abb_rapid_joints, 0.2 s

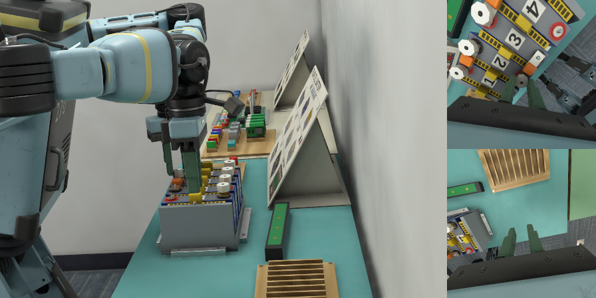R joints 124 70 -110 124 93 -85 -121, 375 -330 208, 0 -2 -100, -10 -99 2, 24. L joints 109 15 -105 118 -93 76 -151, 322 15 136, 0 0 -100, -96 -29 0, 25. Torso joints 484. Base. Camera 440 -1474 572, -1 97 -26, 100 -1 -9
T_ROB_R: MoveAbsJ [124.4,69.8,-109.9,124.5,93.5,-85.4,-120.7], vmax, fine, tool0;
T_ROB_R: g_MoveTo 24.2;
T_ROB_L: MoveAbsJ [109.1,15.2,-104.9,118.1,-93.2,76.1,-150.6], vmax, fine, tool0;
T_ROB_L: g_MoveTo 24.6;
Set_torso [484.3];
Set_base [0.0,0.0,0.0];

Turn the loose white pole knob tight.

T_ROB_R: MoveAbsJ [124.3,69.7,-109.9,124.4,93.5,-85.4,-120.7], vmax, fine, tool0;
T_ROB_L: MoveAbsJ [109.1,15.2,-104.9,118.1,-93.2,76.1,-156.5], vmax, fine, tool0;
T_ROB_L: g_MoveTo 40.1;
